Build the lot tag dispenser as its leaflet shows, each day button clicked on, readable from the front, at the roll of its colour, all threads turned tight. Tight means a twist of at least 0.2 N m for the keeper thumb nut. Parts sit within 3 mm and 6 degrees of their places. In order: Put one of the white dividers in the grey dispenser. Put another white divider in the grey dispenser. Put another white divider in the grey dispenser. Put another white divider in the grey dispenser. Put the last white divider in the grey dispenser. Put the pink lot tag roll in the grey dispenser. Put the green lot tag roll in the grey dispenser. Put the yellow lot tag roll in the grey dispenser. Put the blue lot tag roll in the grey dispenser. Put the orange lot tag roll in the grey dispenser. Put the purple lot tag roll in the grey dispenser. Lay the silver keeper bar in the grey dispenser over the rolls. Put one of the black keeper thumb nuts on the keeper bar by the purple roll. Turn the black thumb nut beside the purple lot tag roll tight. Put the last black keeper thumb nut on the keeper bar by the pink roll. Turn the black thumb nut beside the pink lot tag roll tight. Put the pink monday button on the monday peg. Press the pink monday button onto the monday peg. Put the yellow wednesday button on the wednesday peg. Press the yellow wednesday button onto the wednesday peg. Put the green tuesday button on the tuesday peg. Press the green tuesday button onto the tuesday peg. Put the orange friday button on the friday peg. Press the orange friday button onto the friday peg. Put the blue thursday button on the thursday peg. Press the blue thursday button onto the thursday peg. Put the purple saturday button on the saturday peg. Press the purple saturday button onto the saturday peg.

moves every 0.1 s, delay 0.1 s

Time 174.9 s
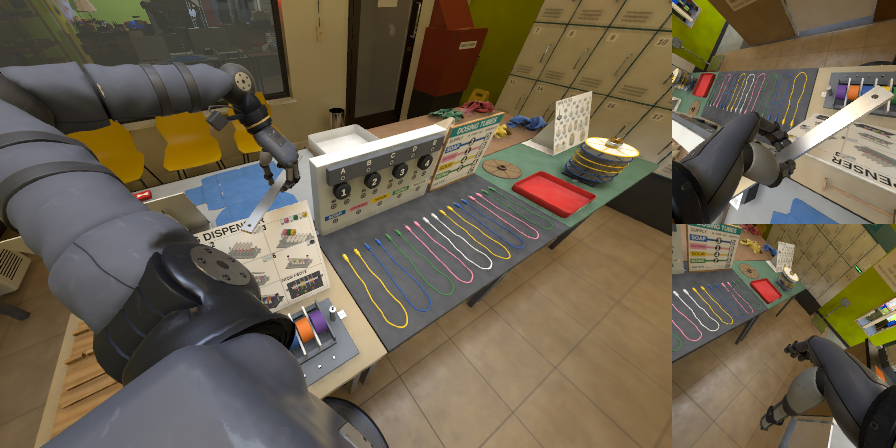C546 R632545266500600500572500569096t515488623i521606624m504606625r487607622l472604602e623535178 L464586368476597505406475523018t515469623i523436625m506437625r491460559l480463555e402524316 E546545

L498500500 B500500547
L497500500 B500500556
R499499501 B500500564
B500500571
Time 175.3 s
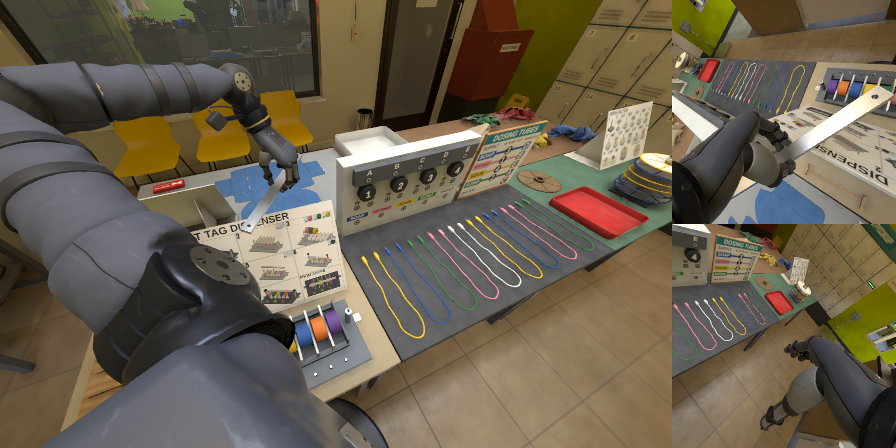C546 R632545266500600500572500569096t515488623i521606624m504606625r487607622l472604602e623535178 L464586368476597505406475523018t515469623i523436625m506437625r491460559l480463555e402524316 E546545

B500500576
R499500500 B500500578
L499499500 B500500579
B500500577
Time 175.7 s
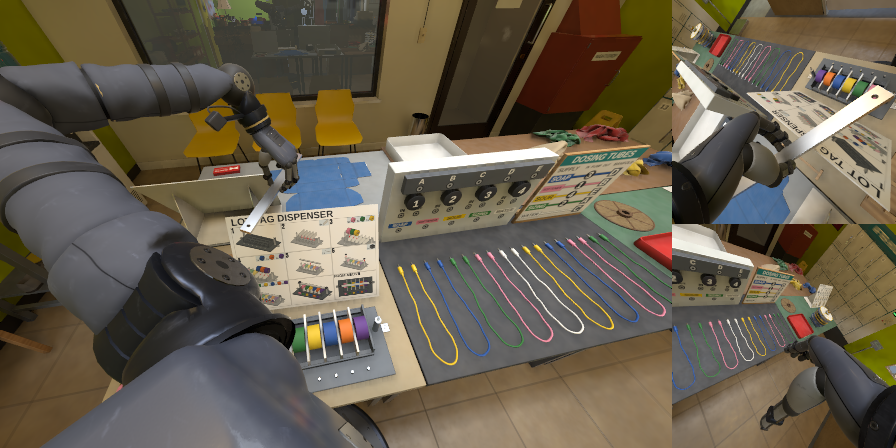C546 R632545266500600500572500569096t515488623i521606624m504606625r487607622l472604602e623535178 L464586368476597505406475523018t515469623i523436625m506437625r491460559l480463555e402524316 E546545

B500500574
B500500569
B500500562
L501499499 B500500552
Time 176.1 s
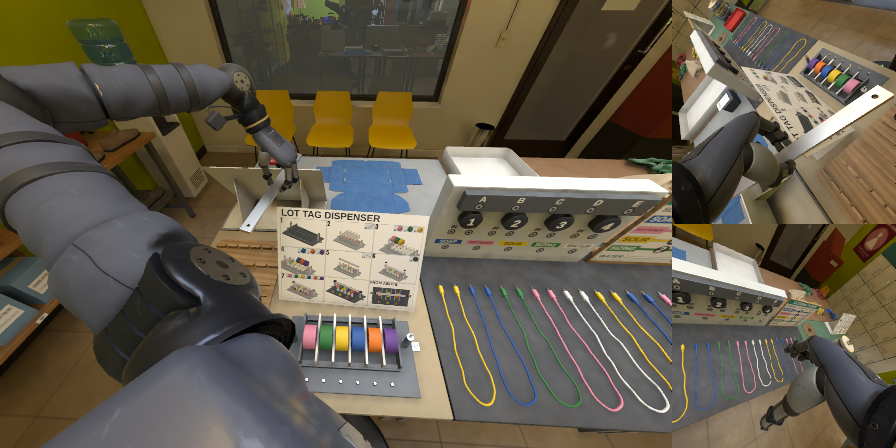C546 R632545266500600500572500569096t515488623i521606624m504606625r487607622l472604602e623535178 L463586368476597505406475523018t515469623i523436625m506437625r491460559l480463555e402524315 E546545

R501500498 B500500542
B500500531
L502499499 B500500519
B499500507
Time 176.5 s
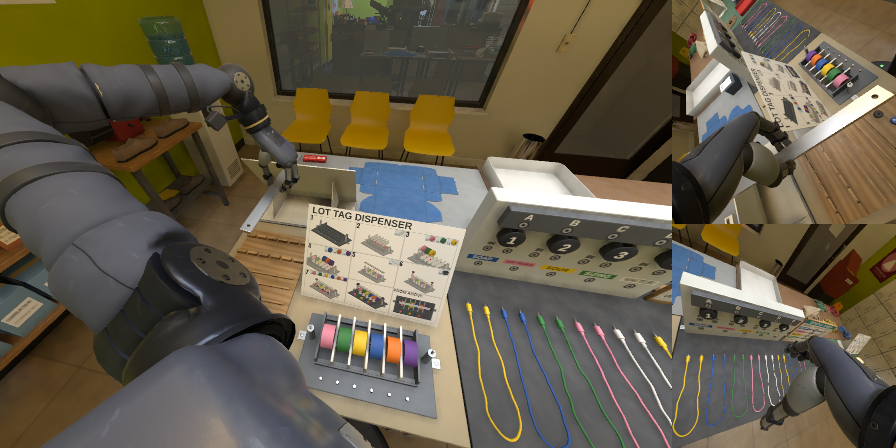C546 R632545266500600500572500569096t515488623i521606624m504606625r487607622l472604602e623535178 L464586368476597505406475523018t515469623i523436625m506437625r491460559l480463555e402524315 E546545

R501500498 L502499500 B492500499
R501500498 B481500493
B468500488
B457501484
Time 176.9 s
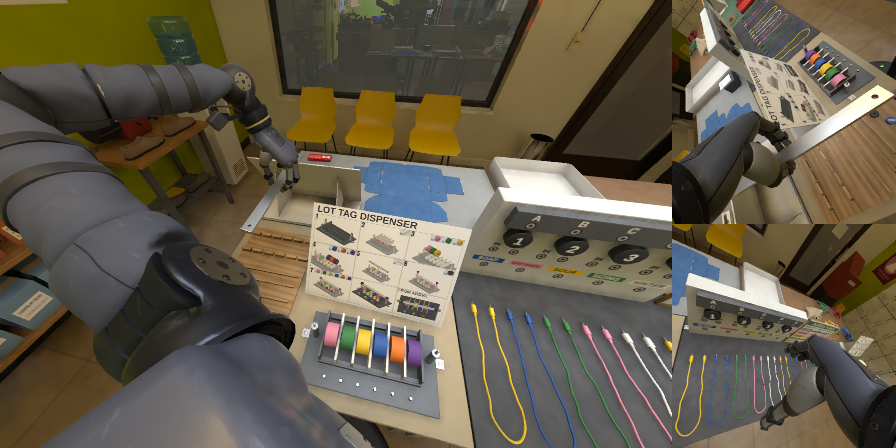C546 R632546266499600499572501569096t515488623i521606624m504606625r487607622l472604602e622535177 L464586368475597505406475523018t515469623i523436625m506437625r491460559l480463555e401524315 E546545

B448501481
B441501480
L500499499 B436501479
R500500499 B435501477
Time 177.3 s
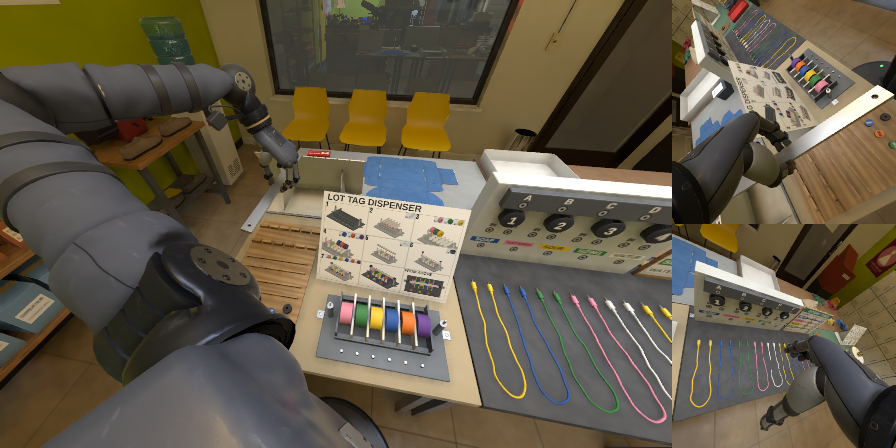C546 R632545266500600500572500569096t515488623i521606624m504606625r487607622l472604602e623535178 L464586368476597505406475523018t515469623i523436625m506437625r491460559l480463555e402525316 E546545

B437502478
B441501479
B447501483
R501501503 B456501486
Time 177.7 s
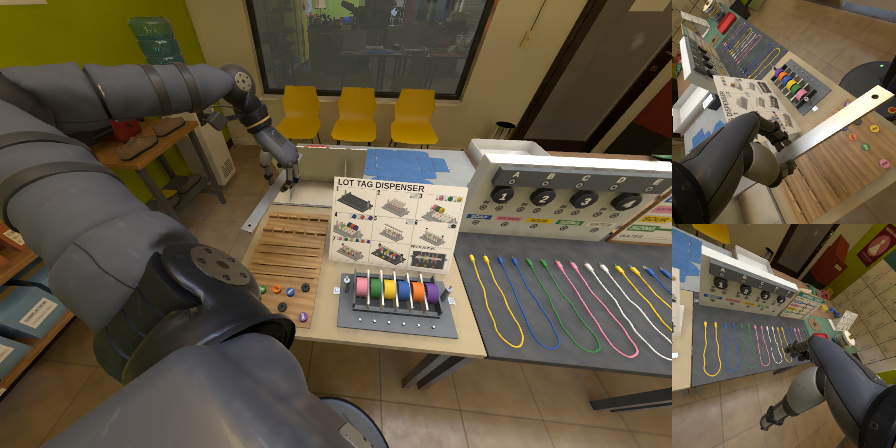C546 R632545266500600500572500569096t515488623i521606624m504606625r487607622l472604602e623535178 L464585368476597505406475523018t515469623i523436625m506437625r491460559l480463555e403525317 E546545

B467501488
B479500494
hold
hold
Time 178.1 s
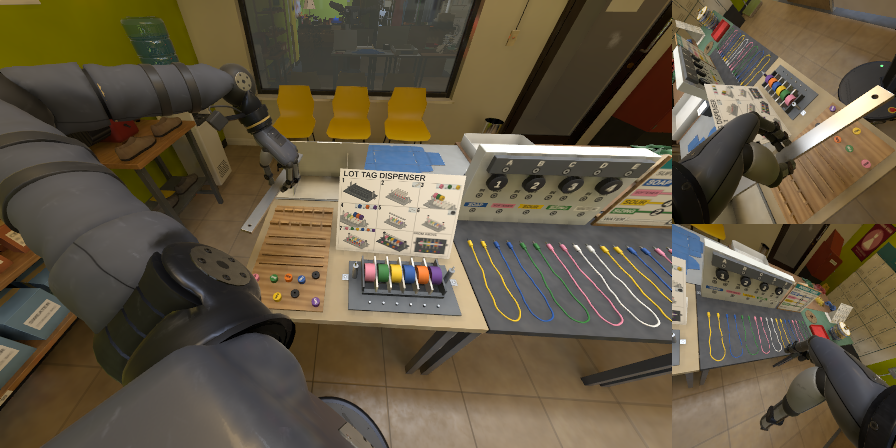C546 R632545266500600500572500569096t515488623i521606624m504606625r487607622l472604602e624535179 L464585368476597506406475523018t515469623i523436625m506437625r491460559l480463555e403525317 E546545

hold
hold
hold
hold
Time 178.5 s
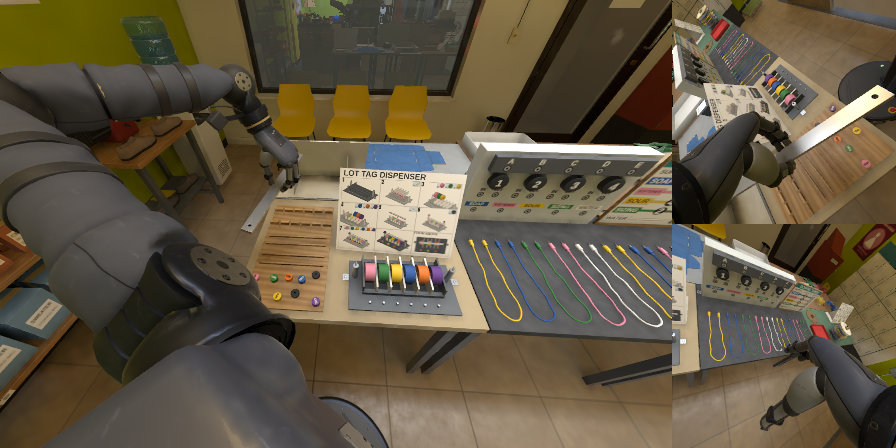C546 R632545266500600500572500569096t515488623i521606624m504606625r487607622l472604602e623535177 L464586368476597505406475523018t515469623i523436625m506437625r491460559l480463555e402524315 E546545

hold
hold
hold
R500502500 L500501500
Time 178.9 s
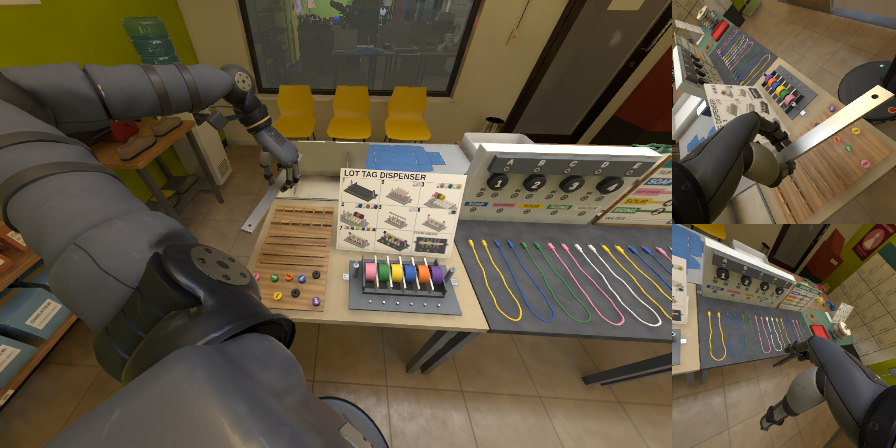C546 R632545266500600500572500569096t515488623i521606624m504606625r487607622l472604602e623535178 L464586368476597505406475523018t515469623i523436625m506437625r491460559l480463555e402525316 E546545

R499506499e500507500 L500506499e500507500
R500513499e500514500 L500513499e500515500
R501520500e500520500 L500519500e500520500
R501525500e500523499 L500524500e500521500
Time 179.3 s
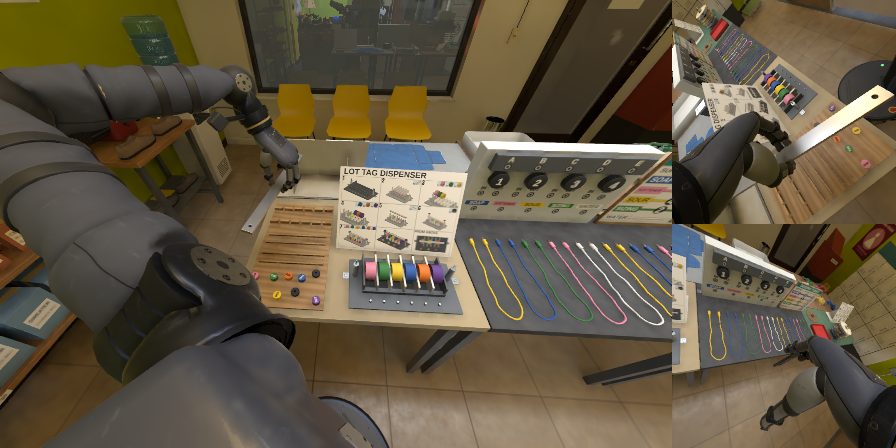C546 R632545266500600500572500569096t515488623i521606624m504606625r487607622l472604602e623535178 L464586368476597505406475523018t515469623i523436625m506437625r491460559l480463555e403525316 E546545

R500527500e500524498 L500526500e500522500
R500525499e500523499 L500524499e500523501
R500520499e500521500 L500520499e500521500
R500520500e500521500 L500520499e500521500
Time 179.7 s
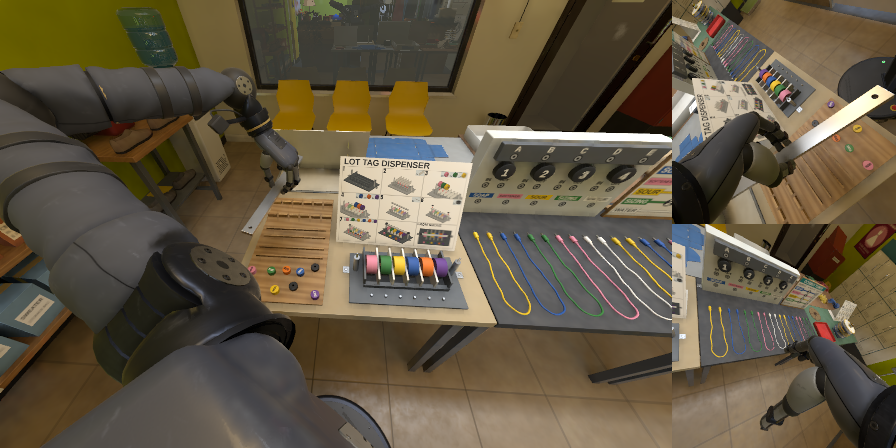C546 R632547266500600500572500569096t515488623i521606624m504606625r487607622l472604602e623536177 L464588368476597505406475523018t515469623i523436625m506437625r491460559l480463555e402525316 E546545

R500521500e500521501 L500520500e500521500
R500521500e500521500 L501520500e500521500
R500520500e500521500 L501520500e500521500
R500520499e500521500 L500520499e500521500
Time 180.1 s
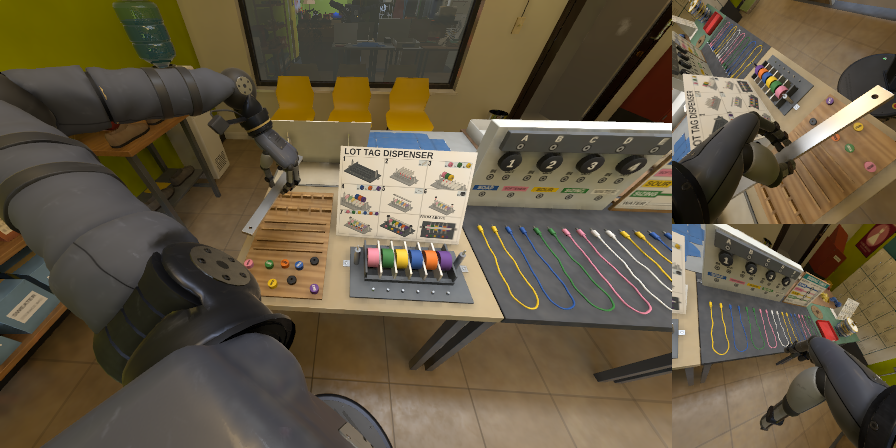C546 R632547266500600500572500569096t515488623i521606624m504606625r487607622l472604602e623536177 L464587368476597505406475523018t515469623i523436625m506437625r491460559l480463555e402525316 E546545

R500520499e500521500 L499520500e500521500
R500520499e500521500 L500519500e500521500
R500518500e500519501 L500517500e500520500
R500512500e500515502 L500511499e500517499
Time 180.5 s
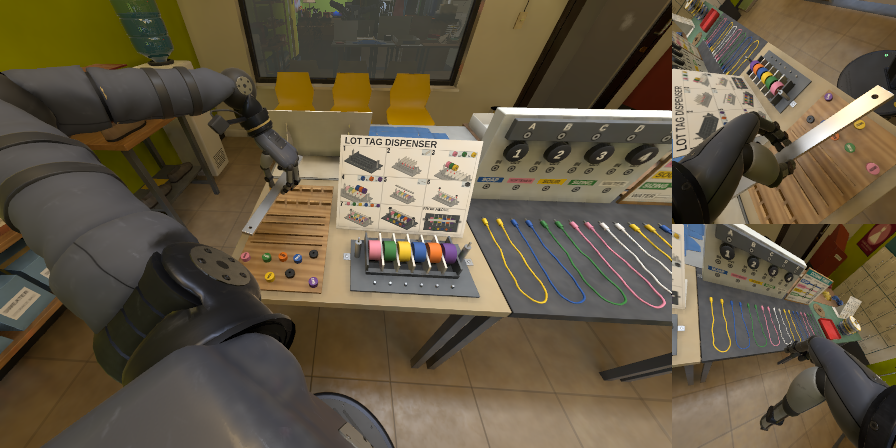C546 R632547266500600500572500569096t515488623i521606624m504606625r487607622l472604602e623536178 L464587368476597505406475523018t515469623i523436625m506437625r491460559l480463555e402525316 E546545

R500505500 L500504500
L500500500
hold
hold
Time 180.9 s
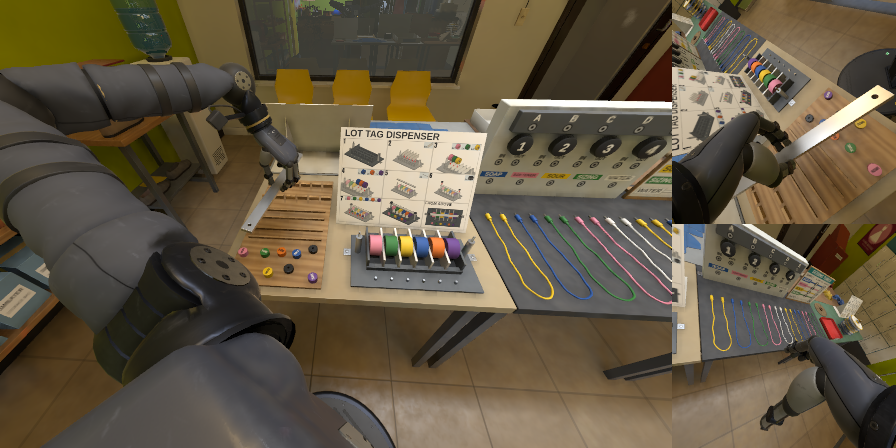C546 R632545266500600500572500569096t515488623i521606624m504606625r487607622l472604602e623535178 L464586368476597505406475523018t515469623i523436625m506437625r491460559l480463555e402525316 E546545

hold
L509501498500495499500
L519502496500490499500
L527503494500486498500
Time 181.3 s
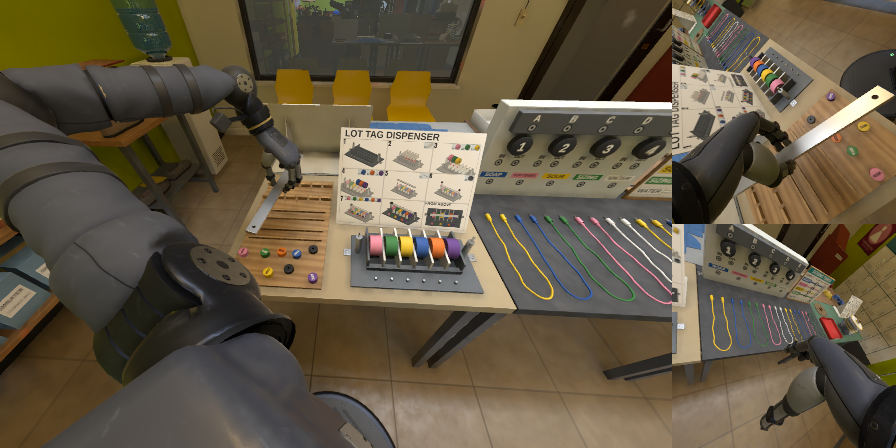C546 R632545266500600500572500569096t515488623i521606624m504606625r487607622l472604602e623535178 L467586368476597504405476518018t515469623i523436625m506437625r491460559l480463555e402525316 E546545

L531504493500483497500
L533504493500482497500e508493505
L534504493500482497500
L534504493500481497500
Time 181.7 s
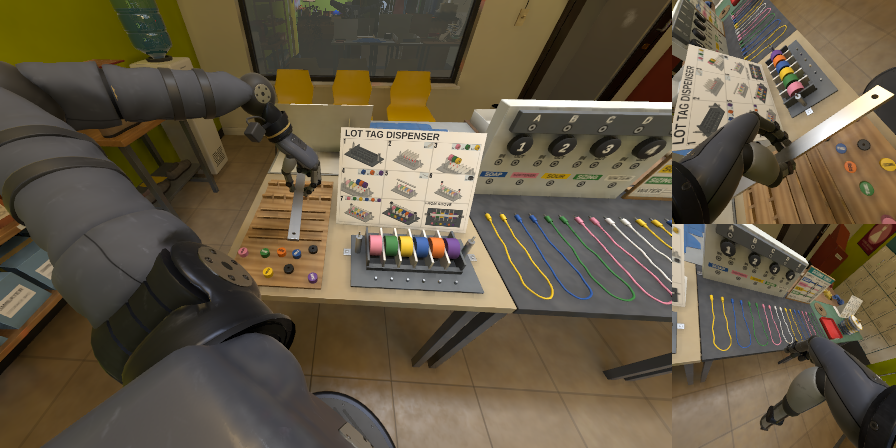C546 R632545266500600500572500569096t515488623i521606624m504606625r487607622l472604602e623535178 L480588365479598498402479494018t515469623i523436625m506437625r491460559l480463555e405523319 E546545

L534503493501481497500
L533503493501482498500
L533504493501482498500e522477508
L533504493502481497500e529470506
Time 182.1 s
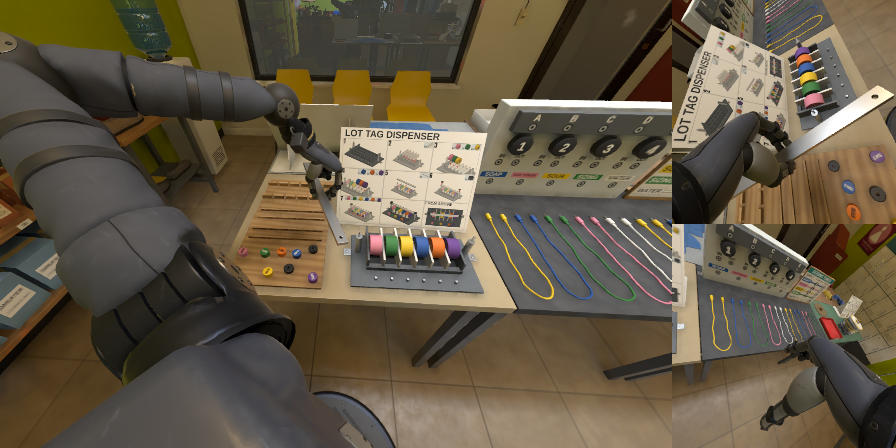C546 R632545266500600500572500569096t515488623i521606624m504606625r487607622l472604602e623535178 L494590362483598493407482468018t515469623i523436625m506437625r491460559l480463555e411518322 E546545

L534503493502481497500e536465504
L534503493502481497500e544462502
L534504493502482497500e548465501
L534504492502482498500e545475504
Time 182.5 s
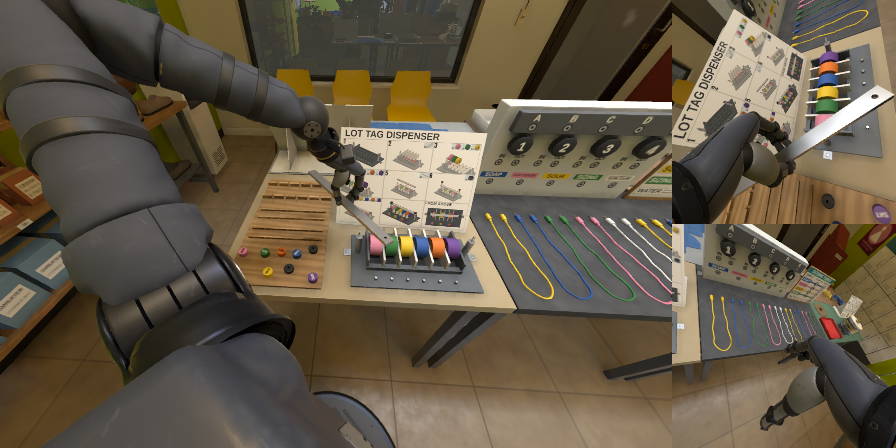C546 R632545266500600500572500569096t515488623i521606624m504606625r487607622l472604602e623535178 L509592359488599492419486443018t515469623i523436625m506437625r491460559l480463555e426504325 E546545

L533504492501482498500e540486508
L533504493502481497500e535496512
L533504493502481497500e532504516
L533504493502481498500e533508518
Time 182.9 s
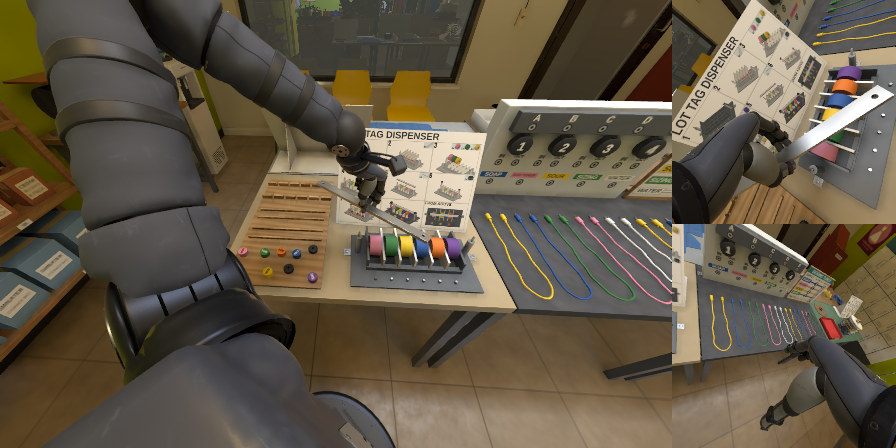C546 R632545266500600500572500569096t515488623i521606624m504606625r487607622l472604602e623535178 L524594355493599492436490423018t515469623i523436625m506437625r491460559l480463555e444497328 E546545

L533504493502481498500e536510517
L534504493502481498500e538511516
L534503492503481499500e541512514
L534503492503481499500e543514512
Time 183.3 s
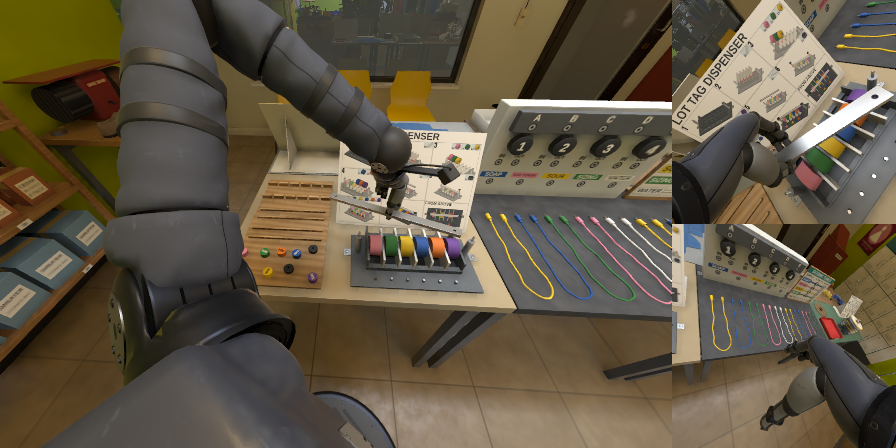C546 R632545266500600500572500569096t515488623i521606624m504606625r487607622l472604602e623535178 L538596353497600494460493409018t515469623i523436625m506437625r491460559l480463555e459501335 E546545

L533505492502482498500e540521514
L531509492502484499500e536534519
L527514494502485499500e531544522
L518519496501489499500e523544519
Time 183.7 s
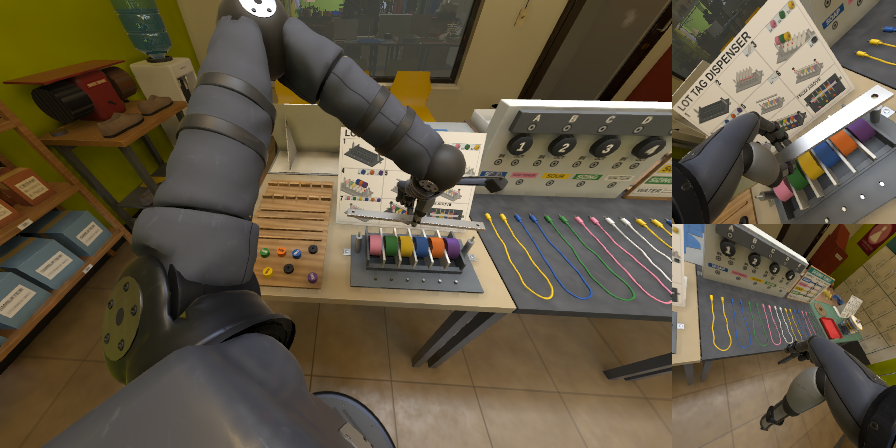C546 R632545266500600500572500569096t515488623i521606624m504606625r487607622l472604602e623535178 L552599349500600497484497401018t515469623i523436625m506437625r491460559l480463555e476510342 E546545

L510521498501494500500e514535514
L504518499e508523508
L501513499e503513504
L500506499500500499500e500505502
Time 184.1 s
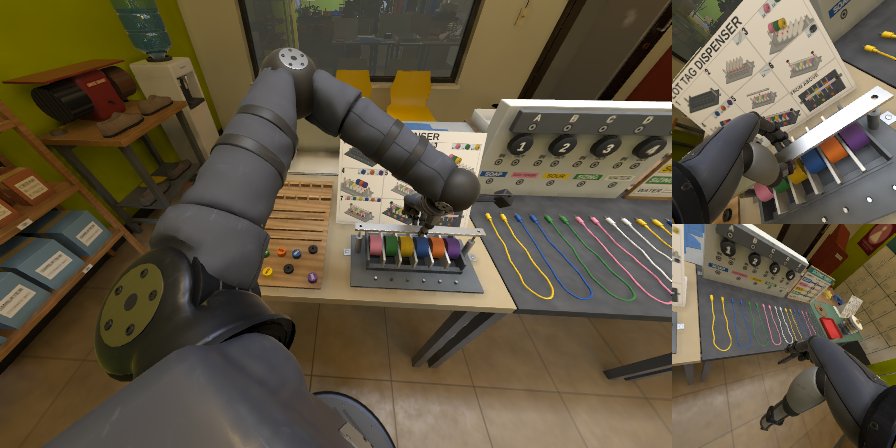C546 R632545266500600500572500569096t515488623i521606624m504606625r487607622l472604602e623535178 L556607348500600498493498400018t515469623i523436625m506437625r491460559l480463555e484525347 E546545

hold
hold
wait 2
L499500500
L499502501499500501500
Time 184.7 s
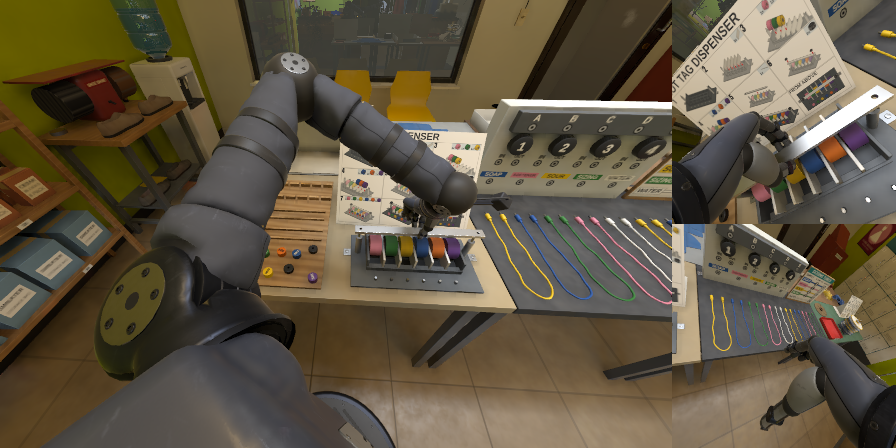C546 R632545266500600500572500569096t515488623i521606624m504606625r487607622l472604602e623535178 L556608348501600498493498400018t515469623i523436625m506437625r491460559l480463555e484527348 E546545

L499504502
L499505501
L499505500
L500505499
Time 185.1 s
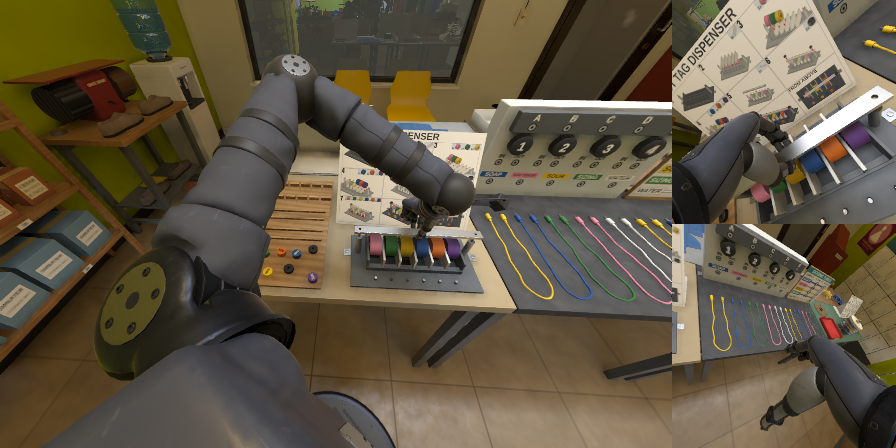C546 R632545266500600500572500569096t515488623i521606624m504606625r487607622l472604602e623535178 L556610349500600497493497400018t515469623i523436625m506437625r491460559l480463555e484528348 E546545

L500504499
L499504500
L499503500
L499502500
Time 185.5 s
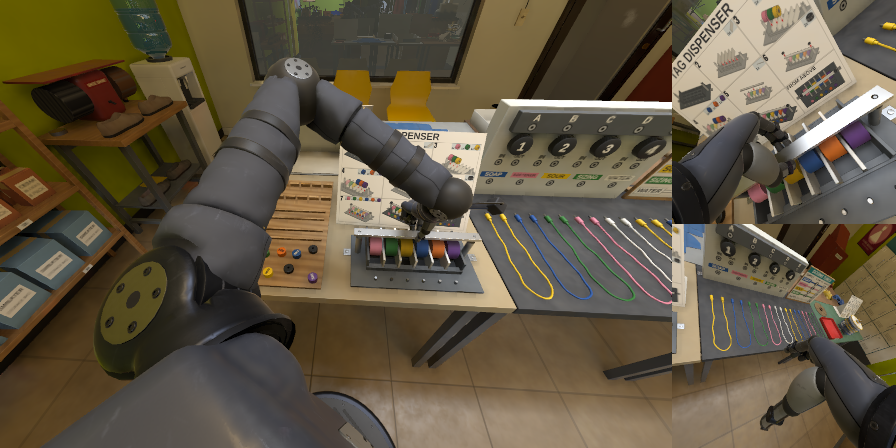C546 R632545266500600500572500569096t515488623i521606624m504606625r487607622l472604602e623535178 L556612349500600497493497400018t515469623i523436625m506437625r491460559l480463555e485529349 E546545

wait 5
L499499500
hold
hold
hold
R499501500 L499500500
R499502500 L499502500
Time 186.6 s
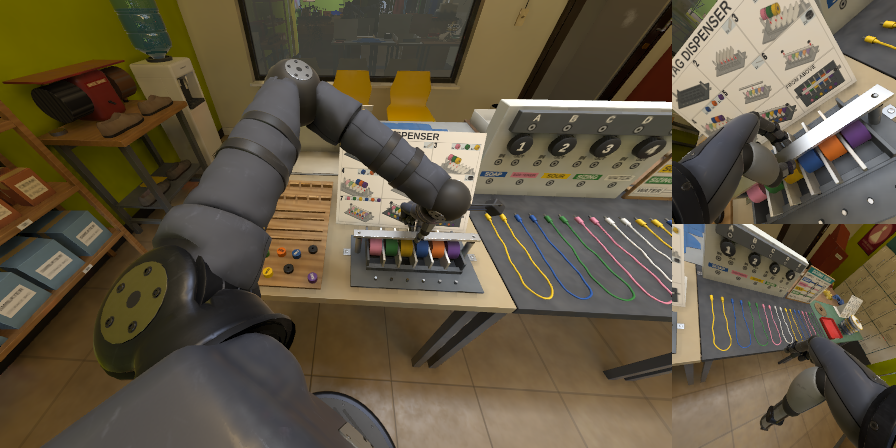C546 R632545266500600500572500569096t515488623i521606624m504606625r487607622l472604602e623535178 L555613349500600497493497400018t515469623i523436625m506437625r491460559l480463555e485529349 E546545

R499503499e500504500 L499503500e498502500
R500503499 L499503500
R500503500e500504500 L499503500e498503500
R499502500e500503500 L499503500
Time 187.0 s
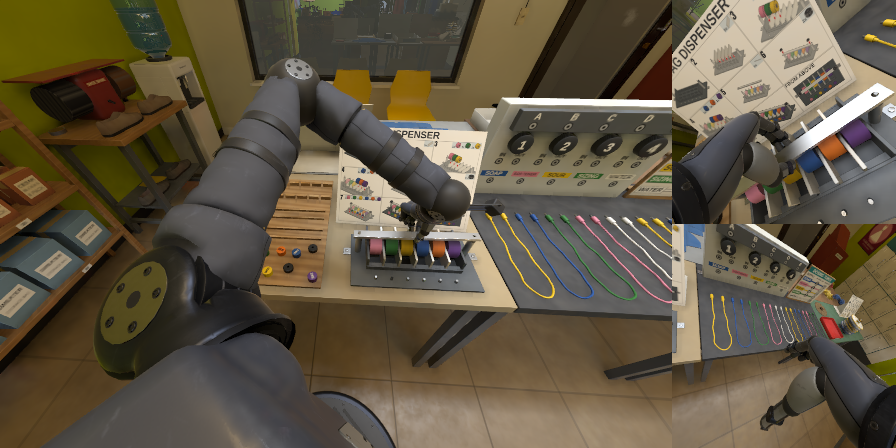C546 R632545266500600500572500569096t515488623i521606624m504606625r487607622l472604602e623535178 L555613349500600497493497400018t515469623i523436625m506437625r491460559l480463555e485529349 E546545

R499502500
L499501500
hold
hold
Lt504467485i498518493m499517492l500500501
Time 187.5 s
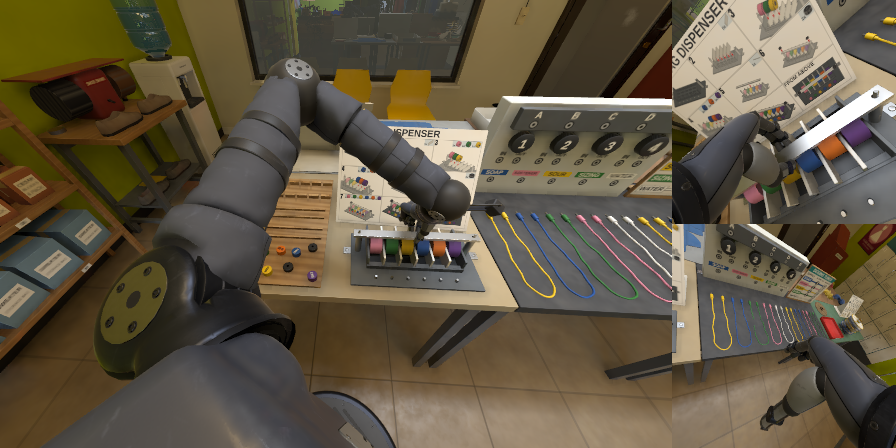C546 R632545266500600500572500569096t515488623i521606624m504606625r487607622l472604602e623535178 L555613349500600497493497400018t515469623i523436625m505437625r491460559l480463555e485529349 E546545

L499499500t501483495i499509498m500508497
L499498500t500501500i500499500m501500500l501500500
L499497500t500502500i500498500m501499500l501500500
L499495500t500502500i500497500m500497500
L499491499t500503500i500497500m499496500
L500488499t500506500i500495500m500494500r500500502l500500501
